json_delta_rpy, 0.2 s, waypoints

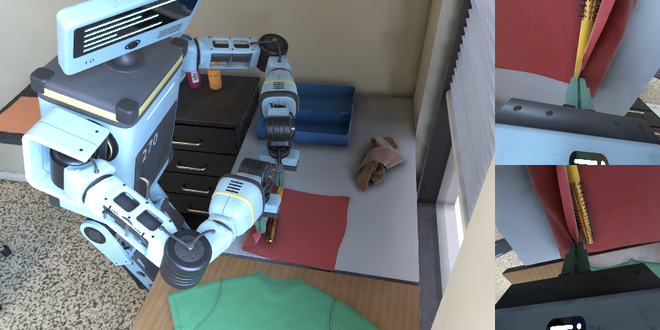R 397 -64 67, 0 0 -100, 100 1 0, 2. L 407 130 64, -1 0 -100, -100 -1 1, 2. Base. Camera 670 -860 1038, -26 71 -66, 96 27 -8

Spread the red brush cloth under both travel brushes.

{"right": {"position": {"x": 31.6, "y": -1.3, "z": -20.0}, "rotation": {"roll": 0.7, "pitch": 0.0, "yaw": 0.1}, "grip": 0.15}, "left": {"position": {"x": 32.1, "y": -3.3, "z": -22.0}, "rotation": {"roll": -0.1, "pitch": -0.1, "yaw": 0.2}, "grip": 0.16}, "base": {"forward": 0.0, "left": -0.1, "turn_left": 0.0}}
